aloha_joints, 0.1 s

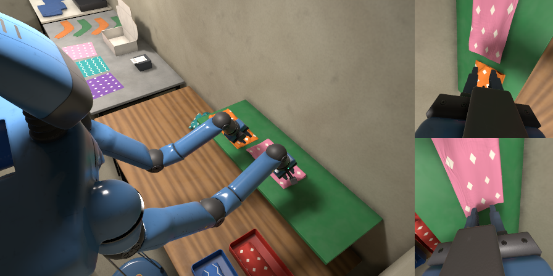R joints -8 46 64 -4 -80 -82, 784 -133 361, 50 0 -87, 87 0 50, 28. L joints -11 34 88 -8 -82 -80, 736 108 392, 64 1 -77, -77 1 -64, 28. Torso joints 845. Base. Camera 79 -588 1348, 38 59 -72, 85 -52 2
[-0.199, 0.591, 1.531, -0.133, -1.435, -1.401, 0.30, -0.148, 0.802, 1.113, -0.076, -1.395, -1.428, 0.30, 0.845, 0.000, 0.000, 0.000]

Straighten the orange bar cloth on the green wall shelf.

[-0.186, 0.586, 1.537, -0.120, -1.434, -1.410, 0.30, -0.159, 0.806, 1.108, -0.087, -1.395, -1.419, 0.30, 0.845, 0.000, 0.030, 0.001]
